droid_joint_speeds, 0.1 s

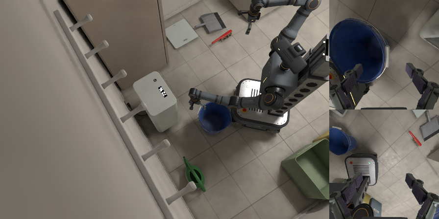R joints 25 147 121 150 -89 16, 307 -304 799, 0 0 -100, 0 -100 0, 106. L joints 38 -5 55 -11 -108 81, 541 200 323, -25 13 -96, 95 -16 -27, 106. Torso joints 251. Camera 506 871 2213, 16 -29 -94, -97 -24 -9

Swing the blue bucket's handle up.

[0.00, 0.00, 0.00, 0.00, 0.00, 0.00, 0.00, 0.16, 0.11, -0.73, 0.07, 0.48, 0.03, 0.38, 0.000]
